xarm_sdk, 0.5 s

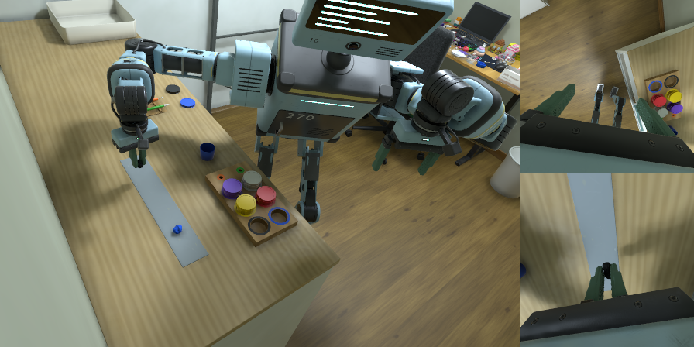R 330 -545 74, 0 0 -100, 63 -78 1, 13. L 486 112 282, 0 0 -100, 0 -100 0, 110. Base. Camera 1061 -338 791, -70 14 -70, 4 99 16
right.set_servo_cartesian([330.4, -544.7, 73.7, 179.7, 0.0, 38.9])
right.set_gripper_position(98)
left.set_servo_cartesian([486.3, 112.1, 281.8, 179.8, 0.0, 0.1])
left.set_gripper_position(850)
base.move(0.0, 0.0, 0.0)

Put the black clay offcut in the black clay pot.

right.set_servo_cartesian([347.0, -601.2, 106.8, 179.9, -0.1, 31.2])
right.set_gripper_position(74)
left.set_servo_cartesian([486.5, 112.0, 281.7, 179.9, 0.0, 0.1])
base.move(0.0, -0.1, 0.0)
